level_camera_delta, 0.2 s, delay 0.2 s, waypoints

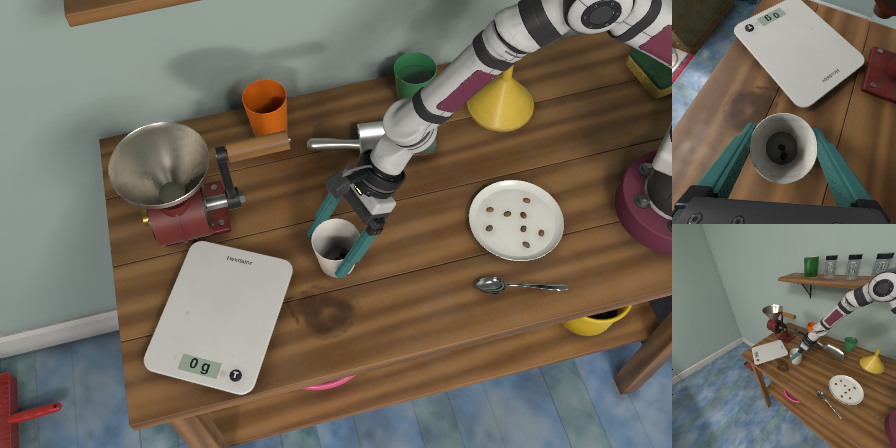R -52 983 524, -47 83 -30, -53 0 85, 70. Camera 1040, -4 87 50, 100 4 0

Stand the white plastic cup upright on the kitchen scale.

R498474498501500500498
